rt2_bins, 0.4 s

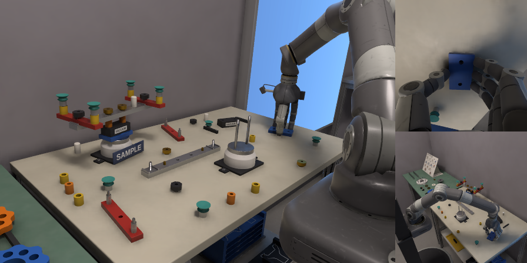R 519 -470 23, 0 -1 -100, 36 -93 1, 46, tips 0 -36 175, 30 33 178, 0 33 178, -30 33 178. Base. Camera -74 634 428, 64 -68 -34, -71 -70 6

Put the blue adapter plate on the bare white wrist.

0 124 150 162 127 128 154 203 128 128 128 128 128 128 128 128 128 128 128 128 128 128 128
